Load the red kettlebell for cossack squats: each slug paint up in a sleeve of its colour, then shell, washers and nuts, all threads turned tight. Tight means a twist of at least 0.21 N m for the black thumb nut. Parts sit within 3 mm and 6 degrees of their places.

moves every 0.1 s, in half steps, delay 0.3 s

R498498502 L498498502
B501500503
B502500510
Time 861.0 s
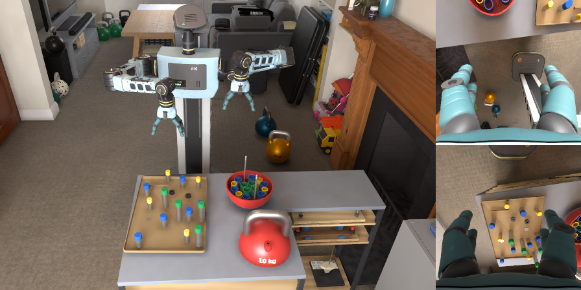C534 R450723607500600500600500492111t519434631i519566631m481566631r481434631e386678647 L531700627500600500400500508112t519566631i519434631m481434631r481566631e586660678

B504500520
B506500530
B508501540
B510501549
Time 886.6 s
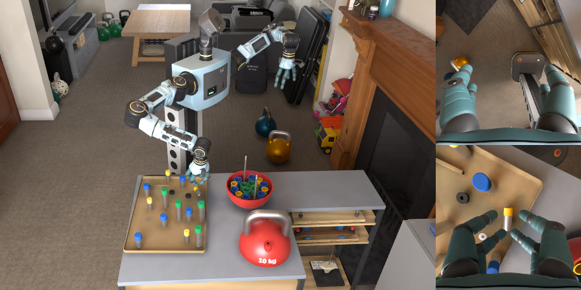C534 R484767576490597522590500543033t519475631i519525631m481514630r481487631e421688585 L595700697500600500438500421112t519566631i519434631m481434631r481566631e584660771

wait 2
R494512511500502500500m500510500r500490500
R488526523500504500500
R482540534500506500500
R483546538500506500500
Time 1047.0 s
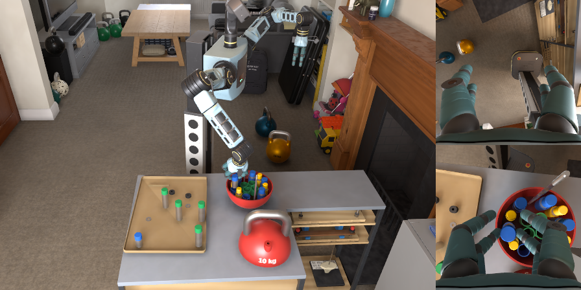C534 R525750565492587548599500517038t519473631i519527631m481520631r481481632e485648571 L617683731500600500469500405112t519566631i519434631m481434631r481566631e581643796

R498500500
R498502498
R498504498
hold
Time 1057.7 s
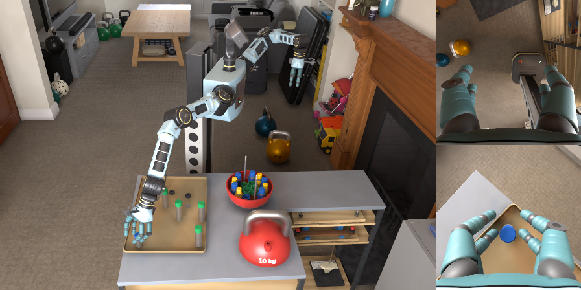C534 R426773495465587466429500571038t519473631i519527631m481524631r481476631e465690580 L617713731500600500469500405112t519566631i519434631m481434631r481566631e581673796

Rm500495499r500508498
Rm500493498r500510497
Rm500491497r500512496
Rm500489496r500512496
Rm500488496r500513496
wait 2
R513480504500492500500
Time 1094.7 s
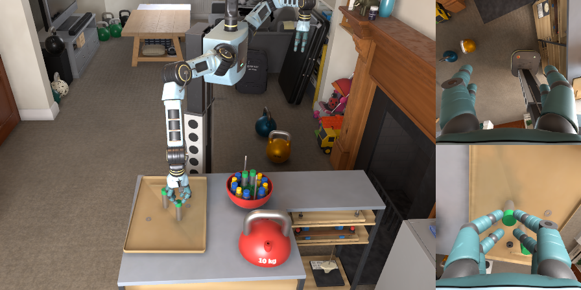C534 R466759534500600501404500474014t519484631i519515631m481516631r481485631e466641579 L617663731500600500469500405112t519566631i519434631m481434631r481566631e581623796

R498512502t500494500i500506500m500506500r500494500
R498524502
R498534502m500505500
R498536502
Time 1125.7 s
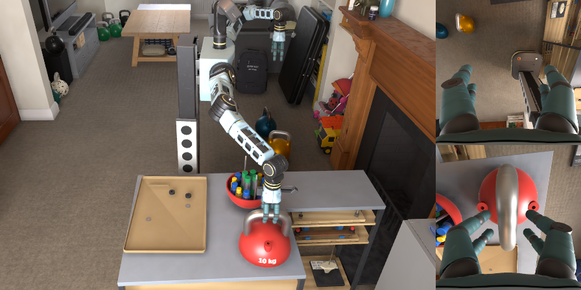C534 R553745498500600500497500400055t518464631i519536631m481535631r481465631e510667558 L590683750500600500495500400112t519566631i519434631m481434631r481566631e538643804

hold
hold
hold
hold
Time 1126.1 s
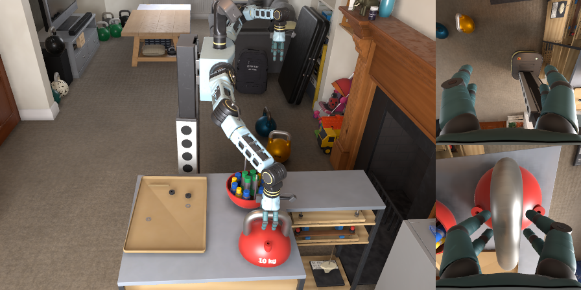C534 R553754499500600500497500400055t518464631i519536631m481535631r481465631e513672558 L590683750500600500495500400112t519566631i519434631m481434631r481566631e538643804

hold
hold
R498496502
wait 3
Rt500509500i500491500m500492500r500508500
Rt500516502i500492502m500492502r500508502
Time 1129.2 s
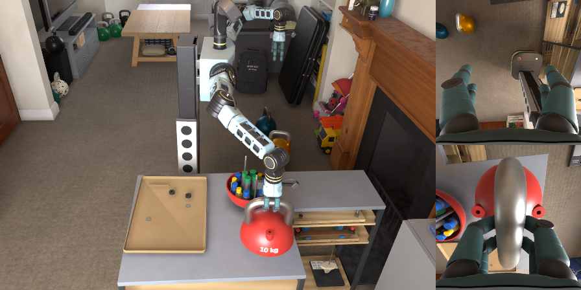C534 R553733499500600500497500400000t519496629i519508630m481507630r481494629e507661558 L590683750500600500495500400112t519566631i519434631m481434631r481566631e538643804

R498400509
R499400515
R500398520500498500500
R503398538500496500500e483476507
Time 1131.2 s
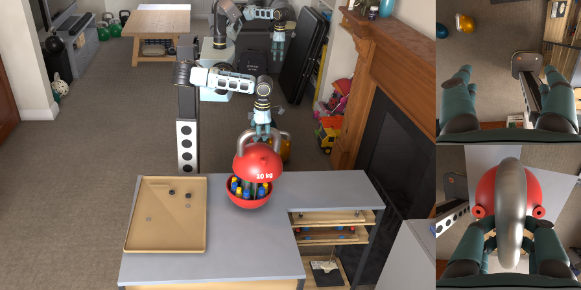C534 R545699562501600499523499403000t520496630i519508630m481507630r481494629e469642578 L590683750500600500495500400112t519566631i519434631m481434631r481566631e538643804

hold
hold
hold
hold
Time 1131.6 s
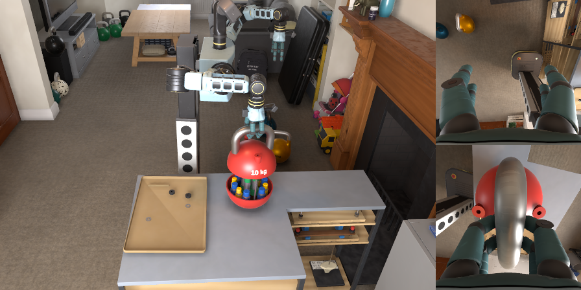C534 R542701566500600500524500403000t520496630i519508630m481507630r481494629e466647578 L590683749500600500495500400112t519566631i519434631m481434631r481566631e538643804

hold
hold
hold
hold
R497488505
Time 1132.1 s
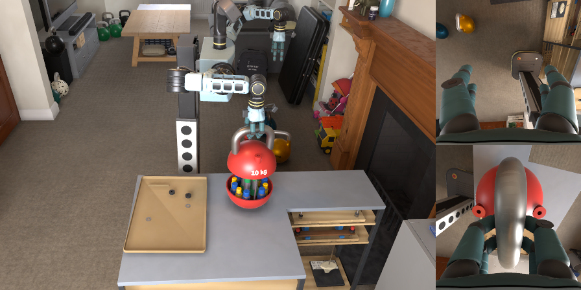C534 R542701566500600500525500403000t520496630i519508630m481507630r481494629e466648578 L590683750500600500495500400112t519566631i519434631m481434631r481566631e538643804

R495488507
hold
hold
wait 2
R499504504500496500500
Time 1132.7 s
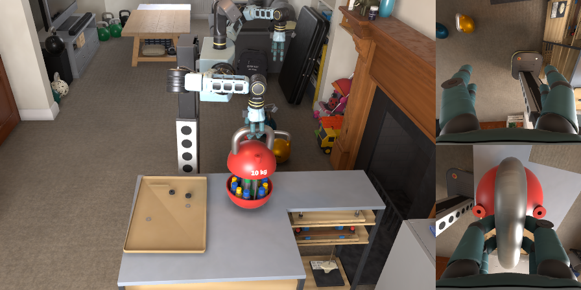C534 R542701566500600500525500403000t520496630i519508630m481507630r481494629e466648578 L590683750500600500495500400112t519566631i519434631m481434631r481566631e538643804

R499520506498494500500
R499532506
R499536506498496500500
R497534505
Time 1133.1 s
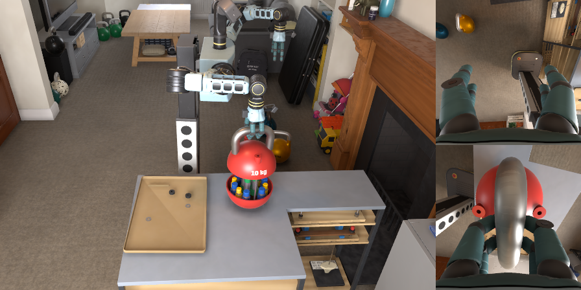C534 R542702566500600501525501403000t520496630i519508630m481507630r481494629e466648578 L590683750500600500495500400112t519566631i519434631m481434631r481566631e538643804

R497532505
R497528505
R497522505
R497512505
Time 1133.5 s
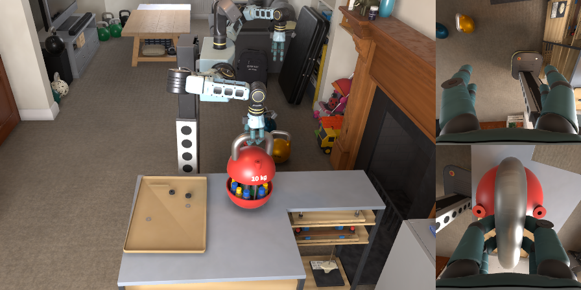C534 R542710567499600500528500404000t520496630i519508630m481507630r481494629e467648577 L590683750500600500495500400112t519566631i519434631m481434631r481566631e538643804

R497502505
R497496505
hold
R498492502
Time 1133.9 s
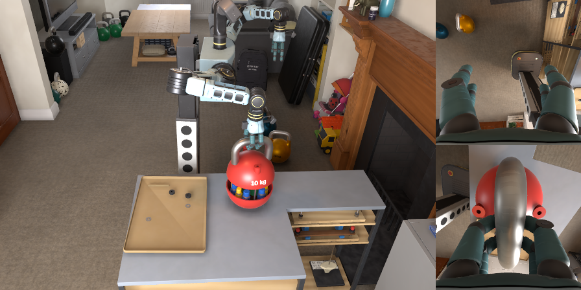C534 R542715567499600500528500404000t520496630i519508630m481507630r481494629e467648577 L590683749500600500495500400112t519566631i519434631m481434631r481566631e538643804

R498490502
hold
hold
hold
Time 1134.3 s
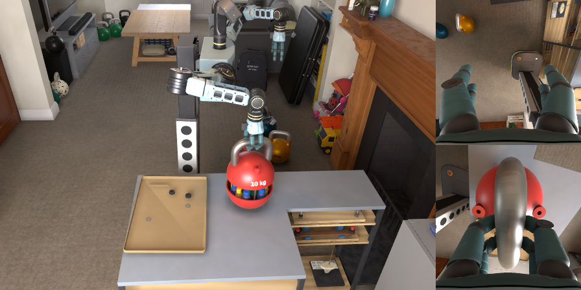C534 R542716567499600500528500404000t520496630i519508630m481507630r481494629e468648577 L590683750500600500495500400112t519566631i519434631m481434631r481566631e538643804

R497494505
R497500505
R497504505
R497504505
R497500505
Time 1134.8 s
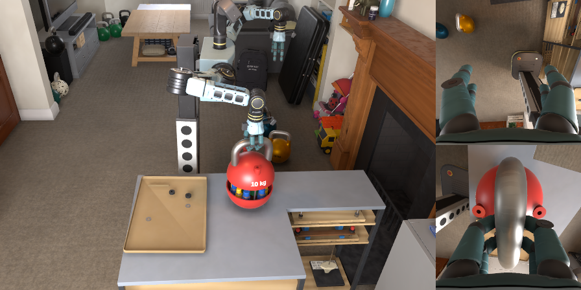C534 R542716567499600500528500404000t520496630i519508630m481507630r481494629e468648577 L590683750500600500495500400112t519566631i519434631m481434631r481566631e538643804

hold
hold
R498488502
hold
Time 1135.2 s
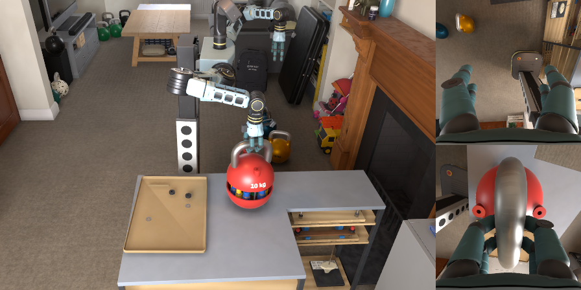C534 R542719567499600500528500404000t520496630i519508630m481507630r481494629e468648577 L590683749500600500495500400112t519566631i519434631m481434631r481566631e538643804

hold
hold
hold
R497496505
R497504505
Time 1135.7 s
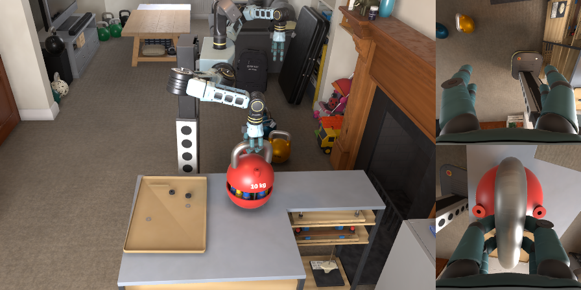C534 R542719567499600500528500404000t520496630i519508630m481507630r481494629e468648577 L590683750500600500495500400112t519566631i519434631m481434631r481566631e538643804

R497512505
R497518505
R498522502
R496524503
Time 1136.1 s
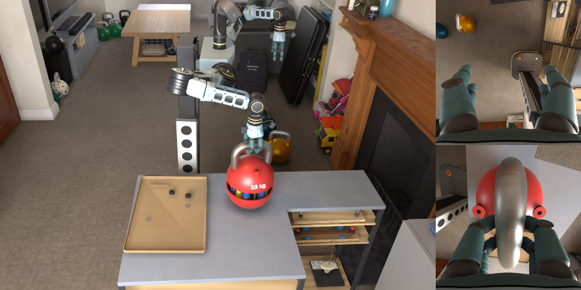C534 R542720567499600500528500404000t520496630i519508630m481507630r481494629e468648576 L590683750500600500495500400112t519566631i519434631m481434631r481566631e538643804

R496524503
R497524505
R499518504e507506493
R499512504e505508493
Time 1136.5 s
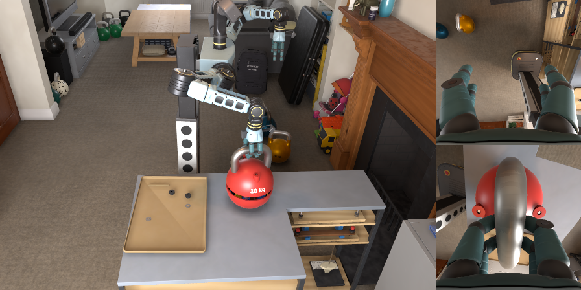C534 R542726567499600500528500404000t520496630i519508630m481507630r481494629e470648575 L590683750500600500495500400112t519566631i519434631m481434631r481566631e538643804

hold
hold
hold
hold
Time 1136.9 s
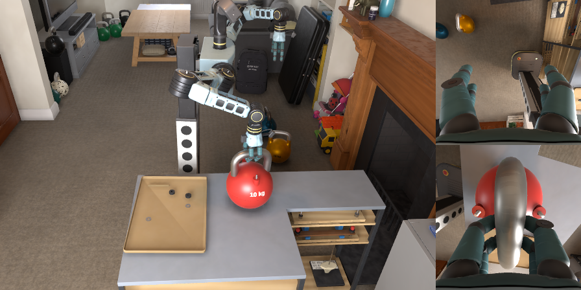C534 R542730567499600500528500404000t520496630i519508630m481507630r481494629e471649574 L590683750500600500495500400112t519566631i519434631m481434631r481566631e538643804

R497502505t499497501i500497499m500498500r500499500
Rt499482505i500512504m500513504r500485505
Rt499459506i500536506m500536506r500462507
Rt499451502i500550502m500551502r500450503
R498500500t499455497i500548498m500549498r500451498
Rt500472495
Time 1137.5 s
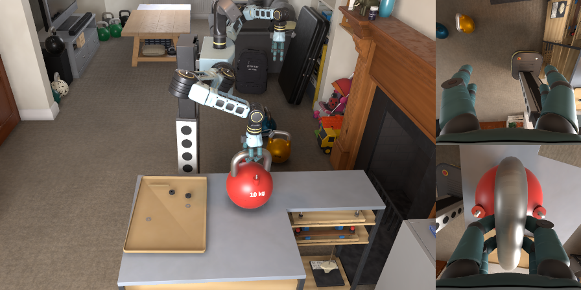C534 R542731567499600500528500404009t519487633i519512632m481512632r481489631e471649574 L590683750500600500495500400112t519566631i519434631m481434631r481566631e538643804

hold
hold
Rm500502499
R498488500
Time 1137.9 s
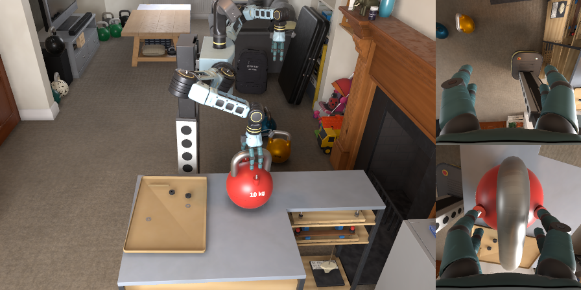C534 R542731567499600500528500404109t519436632i519562633m481562633r481438633e471649574 L590683750500600500495500400112t519566631i519434631m481434631r481566631e538643804

R498470500
R498452500
R498442502
R498448502
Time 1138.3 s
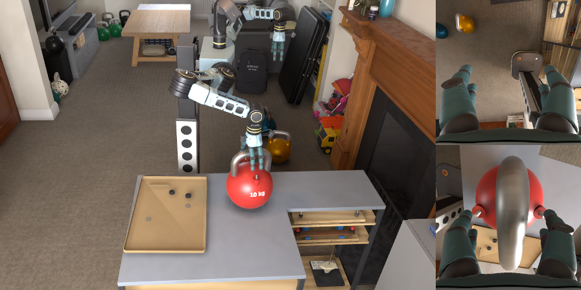C534 R542731567499600500528500404111t519434631i519565632m481566631r481434632e471649574 L590683750500600500495500400112t519566631i519434631m481434631r481566631e538643804

R498466502
R498484500
hold
hold
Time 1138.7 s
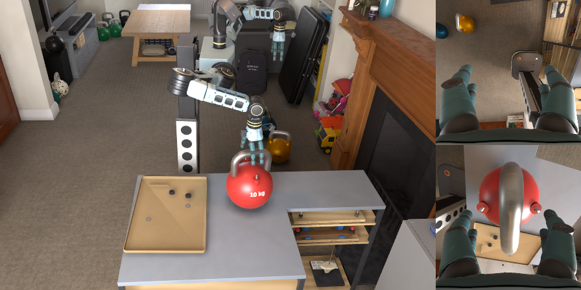C534 R542722567499600499528500404111t519434631i519565632m481566631r481434631e469648576 L590683750500600500495500400112t519566631i519434631m481434631r481566631e538643804

hold
hold
hold
R500500498
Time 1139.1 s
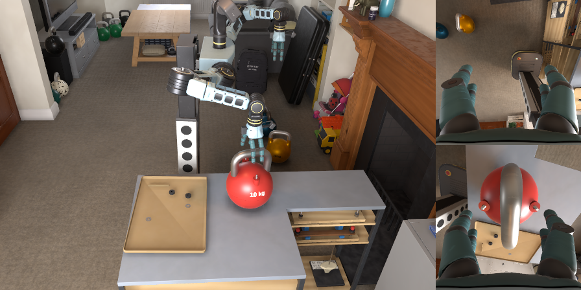C534 R542721567499600500528500404111t519434631i519565632m481566631r481434631e469648576 L590683750500600500495500400112t519566631i519434631m481434631r481566631e538643804

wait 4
B500500497
B499502488
B498503474
B496505460
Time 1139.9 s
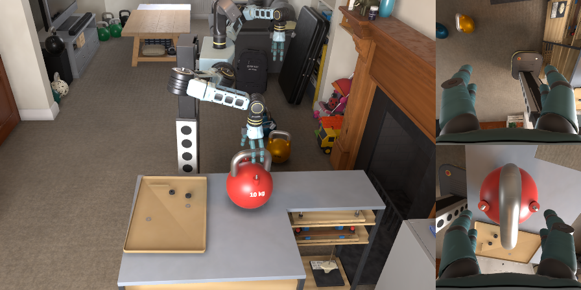C534 R542721567499600500528500404111t519434631i519565632m481566631r481434631e469648576 L590683750500600500495500400112t519566631i519434631m481434631r481566631e538643804

B495506447
B494508437
B494509430
B494510425
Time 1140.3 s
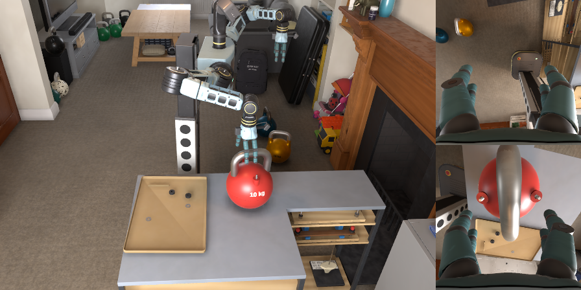C534 R531721565499600500519500402111t519434631i519565632m481566631r481434631e456648581 L594683743500600500487500401112t519566631i519434631m481434631r481566631e549643801

B494510422
B493509422
B493509426
B494508431
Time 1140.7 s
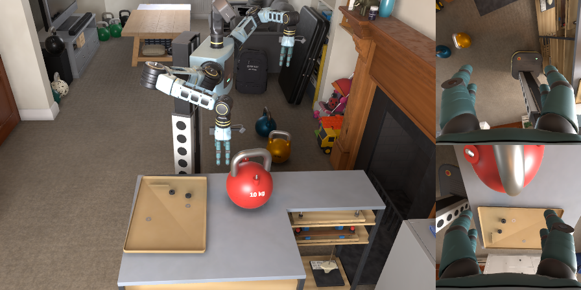C534 R507721564499600500502500400111t519434631i519565632m481566631r481434631e438648592 L601683728500600500469500405112t519566631i519434631m481434631r481566631e564643794

B495508439
B496506450
L500500502 B497505463
B498503476
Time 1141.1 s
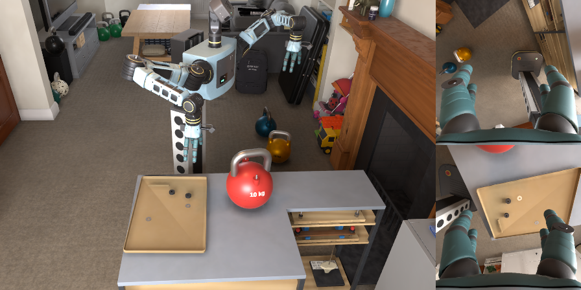C534 R477721568499600500480500402111t519434631i519565632m481566631r481434631e417648610 L605683708500600500450500414112t519566631i519434631m481434631r481566631e584643780

B499501489
R498500500
hold
hold
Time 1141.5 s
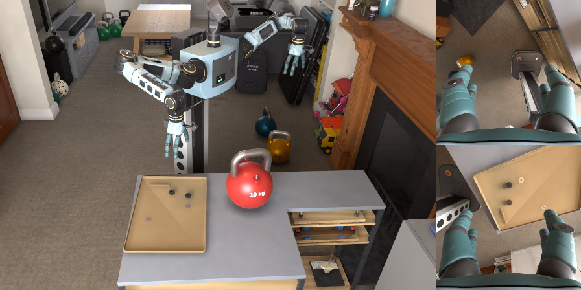C534 R462721574499600500468500405111t519434631i519565632m481566631r481434631e407648623 L605683698500600500440500420112t519566631i519434631m481434631r481566631e593643771

hold
hold
R492498491500504500500t500512500i500489500m500488500r500512500
R486502478500510500500
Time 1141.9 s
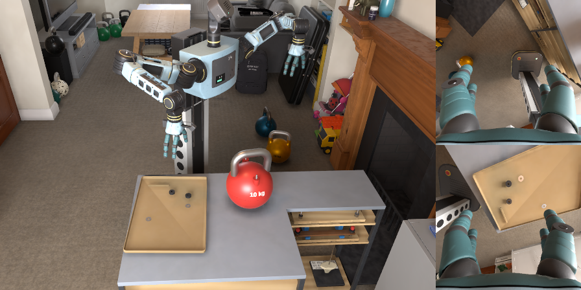C534 R462721573499600500468500405111t519434631i519565632m481566631r481434631e407648622 L605683697500600500440500420112t519566631i519434631m481434631r481566631e593643771

R474532458500518500500i500490499m500489499
R464566440500526500500t500510499i500491499m500490499r500509499
R456592427500530500500t500510499i500490499m500489499r500510499
R450604420498534500500t500511496i500489497m500488494r500510498
R450608420498534500500t500512488i500488491m500487488r500511491
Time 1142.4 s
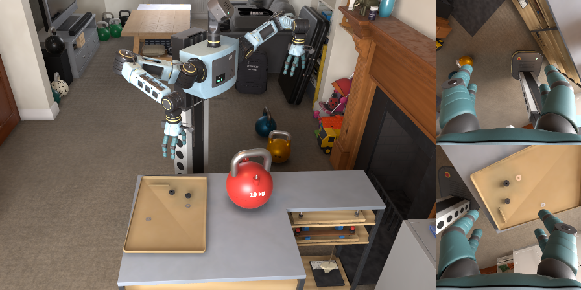C534 R460722570499600500464500407094t519445632i519556632m481555631r481445632e407648621 L605683697500600500440500420112t519566631i519434631m481434631r481566631e593643771

R448610420496534501500t500517482i500485485m500483482r500514485e521540437
R448610420496534501500t500514484i500484483m500486485r500516483
R448608420496534501500t500511489i500487486m500489488r500513486
R448608420496534501500t500509494i500491490m500491493r500510490
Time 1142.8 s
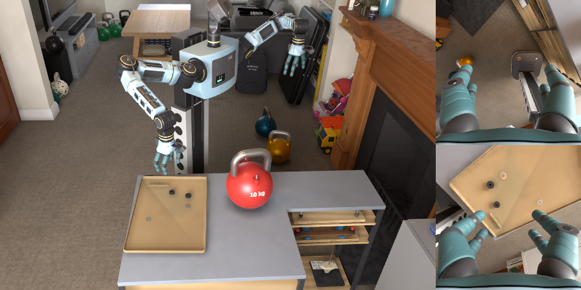C534 R452740556500600502446501416064t519461624i519542627m481540624r481458628e411652609 L605683697500600500440500420112t519566631i519434631m481434631r481566631e593643771

R450608420498534500500t500508497i500492494m500492496r500508494
R448608420496534501500t500503498i500493497m500497498r500507496
R451606424496532501500t500503499i500497499m500496499r500502498
R460596438496526501500t500501500m500499500r500501500
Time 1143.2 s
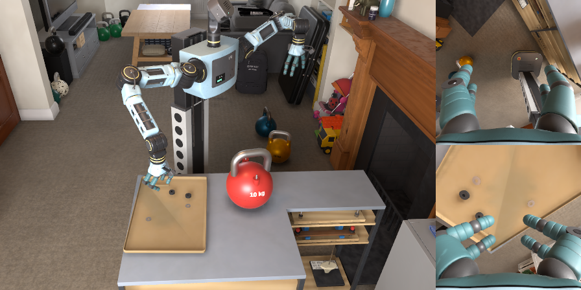C534 R445755545500600501433501426036t519474611i519527612m481527611r481472612e415658601 L605683697500600500440500420112t519566631i519434631m481434631r481566631e593643771

R471580455496518501500t500503499i500498498m500496498r500503498
R483554475t500500501i500499500m500499500r500501500
R491532487t500502499i500495498m500496498r500504498
R497514496496502501500t500499501i500499501m500500501r500501501
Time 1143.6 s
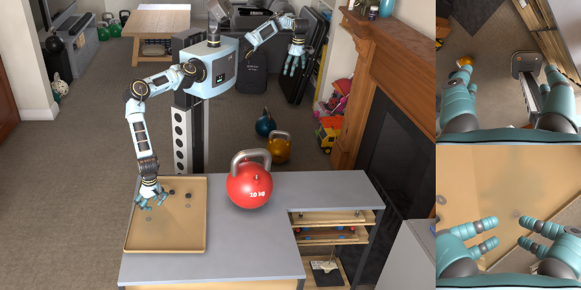C534 R438773533501600502421501439026t519479609i519522609m481522609r481477609e424668589 L605683697500600500440500420112t519566631i519434631m481434631r481566631e593643771

R498506502
R498502502i500501501m500501501
hold
hold
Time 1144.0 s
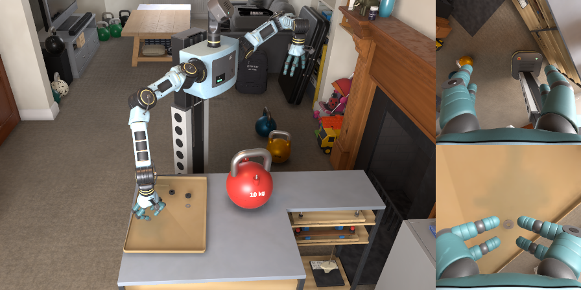C534 R436780529500600500419500442022t519481609i519519608m481519608r481480608e429673585 L605683697500600500440500420112t519566631i519434631m481434631r481566631e593643771

hold
R500516502
R500532502
R500546502
R500548502
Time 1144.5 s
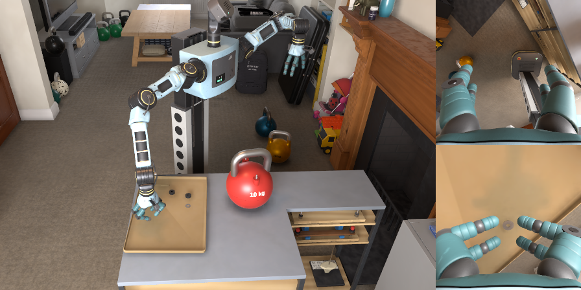C534 R436780530500600500418500442024t519480610i519520609m481520609r481480609e429673585 L605683697500600500440500420112t519566631i519434631m481434631r481566631e593643771

R500540502
R498528502
R498516502
R498506502
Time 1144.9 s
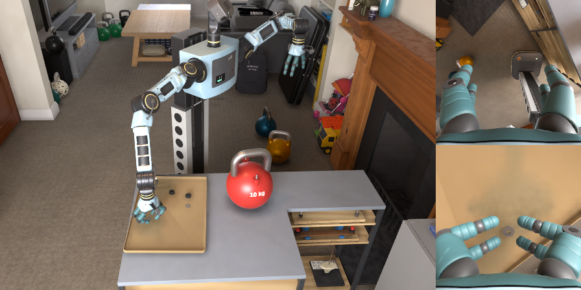C534 R436786530500600500418500442024t519480610i519520609m481520609r481480609e433677583 L605683697500600500440500420112t519566631i519434631m481434631r481566631e593643771

hold
hold
hold
Rt500505500i500495500m500495500r500505500
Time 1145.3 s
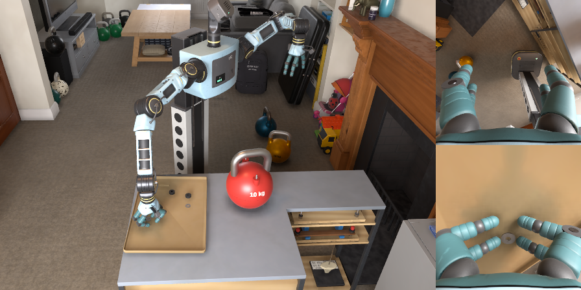C534 R436790530500600500418500442024t519480609i519520609m481520609r481480609e435679582 L605683697500600500440500420112t519566631i519434631m481434631r481566631e593643771

hold
Rt500505500i500495500m500495500r500505500
Rt500505500i500495500m500495500r500505500
Rt500505500i500495500m500495500r500505500
Rt500505500i500495500
Rt500505500i500495500m500501500r500499500
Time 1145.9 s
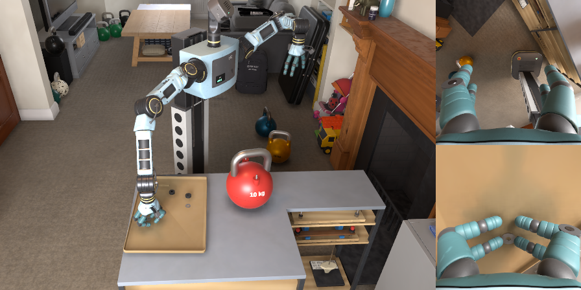C534 R436790530500600500418500442014t519485609i519515609m481515609r481485609e435679582 L605683697500600500440500420112t519566631i519434631m481434631r481566631e593643771

Rt500505500i500495500m500500499r500500499
Rt500505500i500495500
Rt500504500i500495500
Rt500500499i500499499m500498499r500502499
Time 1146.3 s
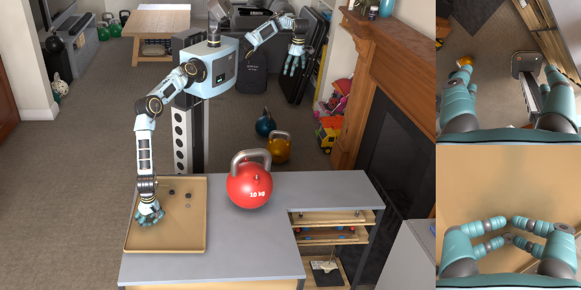C534 R436790530500600500418500442002t519491609i519510609m481515609r481485609e435679582 L605683697500600500440500420112t519566631i519434631m481434631r481566631e593643771

Rt500501498i500498497m500496498r500505498
hold
Ri500497498m500495498r500505498
Rt500502499
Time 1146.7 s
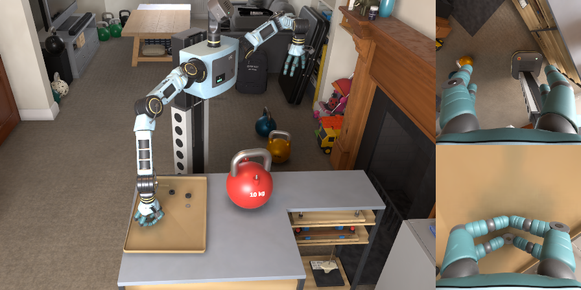C534 R436790530500600500418500442000t519494609i519507609m481514609r481485609e435679582 L605683697500600500440500420112t519566631i519434631m481434631r481566631e593643771

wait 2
R500494502i500497498
R500486502
R500478502t500501500i500499500m500496499r500504499
R502472502i500499499
R522470500
R546466495
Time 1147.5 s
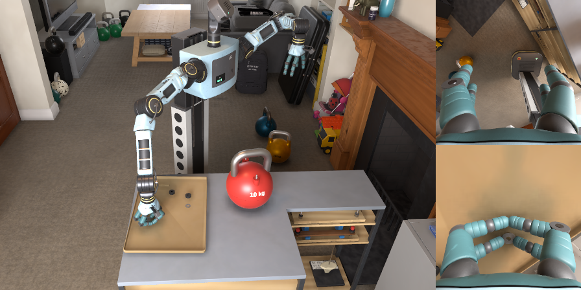C534 R436790530500600500418500442000t519494608i519507608m481514609r481485609e435679582 L605683697500600500440500420112t519566631i519434631m481434631r481566631e593643771

R574462494
R592456491
R610448489
R624440487
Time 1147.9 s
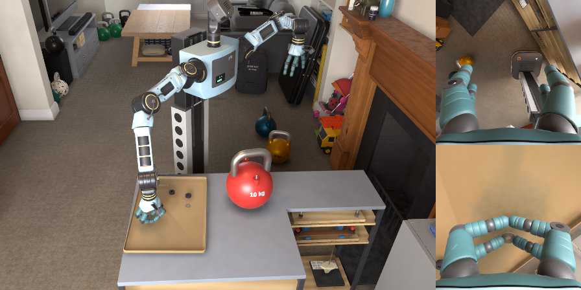C534 R440785529500600500418500442000t519494609i519507609m481514610r481486610e432675583 L605683697500600500440500420112t519566631i519434631m481434631r481566631e593643771

R632436487
R636434488
R637434492
R636434497
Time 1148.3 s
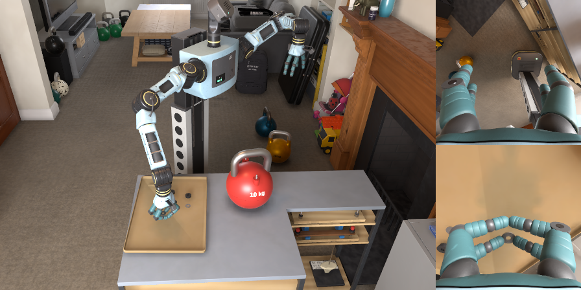C534 R455778527500600500418500442000t519494609i519507609m481514610r481486610e433674583 L605683697500600500440500420112t519566631i519434631m481434631r481566631e593643771

R635434501500502500500
R634434507e554496473
R635434515e560496474
R635432523
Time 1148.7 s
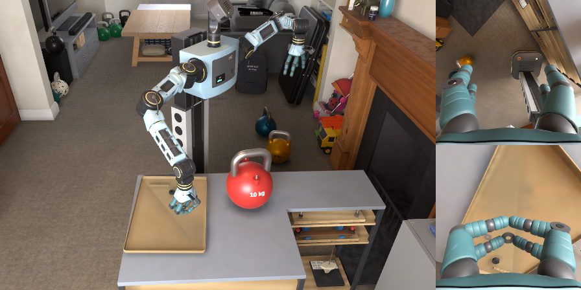C534 R477768525500600500418500442000t519494609i519507609m481514610r481486610e438675580 L605683697500600500440500420112t519566631i519434631m481434631r481566631e593643771

R632434532
R631434538
R629436545
R627434549
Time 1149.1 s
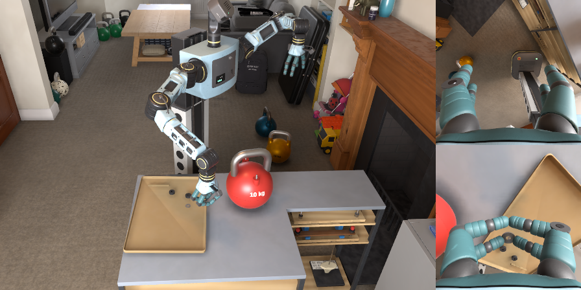C534 R501756527500600500418500443000t519494609i519507609m481514610r481486610e449674575 L605683697500600500440500420112t519566631i519434631m481434631r481566631e593643771

R626436553
R627434555
R625436556
R620440554
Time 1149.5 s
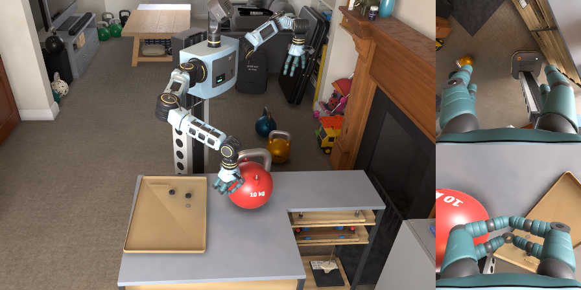C534 R519747533500600500418499443000t519494609i519507609m481514610r481486610e457674573 L605683697500600500440500420112t519566631i519434631m481434631r481566631e593643771

R600460546e582484501
R574482535e566492504 Le502504498
R543500520
R518506509
